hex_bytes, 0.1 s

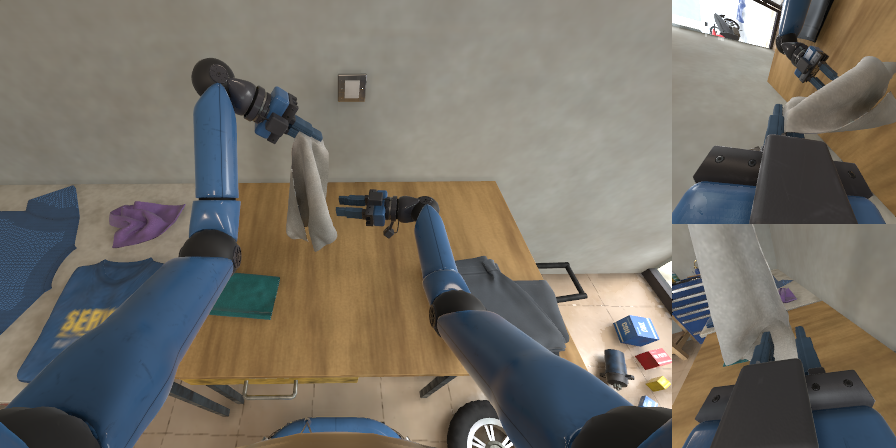R 17 632 563, -97 14 19, 20 1 98, 33. L -48 407 566, 78 61 9, -60 79 -15, 6. Base. Head 0 52. Camera 1656, 0 79 62, 100 0 0

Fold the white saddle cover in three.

8037FF86A800800800A5B800800800800800800F91800800800800800
